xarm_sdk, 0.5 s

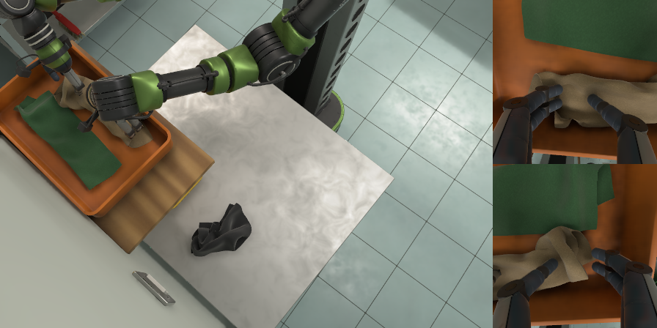R 648 -237 1195, 12 0 -99, 0 -100 0, 50, tips 0 -34 146, 12 33 146, -12 33 146. L 632 -68 1183, 1 1 -100, 0 -100 -1, 36, tips 0 28 145, 12 -26 146, -12 -26 146. Base. Camera 729 413 2141, -21 -19 -96, -66 75 0
right.set_servo_cartesian([647.7, -237.2, 1195.1, 179.8, -7.0, 0.2])
right.set_gripper_position(334)
right.move_thumb(0.0, -33.9, 145.7)
right.move_index(11.5, 32.8, 146.4)
right.move_middle(-11.5, 32.8, 146.3)
left.set_servo_cartesian([632.1, -67.7, 1182.9, -179.2, -0.4, 0.0])
left.set_gripper_position(245)
left.move_thumb(0.0, 27.5, 145.5)
left.move_index(11.5, -26.0, 146.2)
left.move_middle(-11.5, -25.8, 146.3)
base.move(0.0, 0.0, 0.0)

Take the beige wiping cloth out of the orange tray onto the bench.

right.set_servo_cartesian([647.8, -236.8, 1195.0, 179.8, -7.0, 0.2])
right.set_gripper_position(232)
right.move_thumb(0.0, -24.7, 145.8)
right.move_index(11.5, 24.7, 146.5)
right.move_middle(-11.5, 24.7, 146.3)
left.set_servo_cartesian([632.3, -69.9, 1182.1, -179.2, -0.3, 0.0])
left.set_gripper_position(157)
left.move_thumb(0.0, 19.5, 145.5)
left.move_index(11.5, -20.5, 146.4)
left.move_middle(-11.5, -19.4, 146.3)
base.move(-0.1, 0.0, 0.0)
